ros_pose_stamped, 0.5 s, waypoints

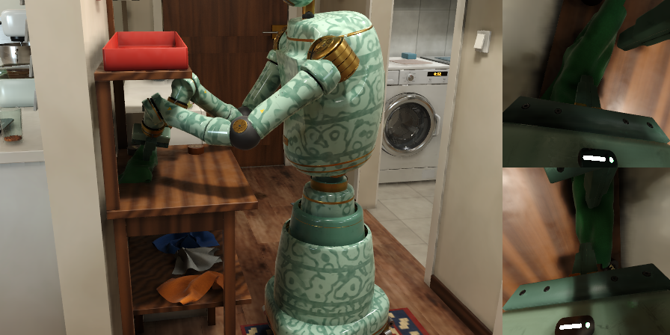R 562 -88 852, 44 1 -90, 90 0 44, 0. L 606 -16 828, 19 -50 -84, -98 -5 -19, 0. Base. Camera 572 1622 1324, -17 -93 -31, -98 18 0
right_pose: {position: {x: 0.5619, y: -0.0884, z: 0.8524}, orientation: {x: 0.688, y: 0.689, z: 0.166, w: 0.157}}
right_gripper: {position: 0.0000}
left_pose: {position: {x: 0.6060, y: -0.0161, z: 0.8278}, orientation: {x: 0.678, y: -0.679, z: 0.256, w: 0.115}}
left_gripper: {position: 0.0000}
base: {forward: 0.0000, left: 0.0000, turn_left: 0.000}

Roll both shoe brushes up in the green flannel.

right_pose: {position: {x: 0.5657, y: -0.0886, z: 0.8499}, orientation: {x: 0.688, y: 0.689, z: 0.166, w: 0.157}}
left_pose: {position: {x: 0.6063, y: -0.0162, z: 0.8246}, orientation: {x: 0.679, y: -0.679, z: 0.255, w: 0.115}}
base: {forward: 0.0001, left: -0.0001, turn_left: 0.000}
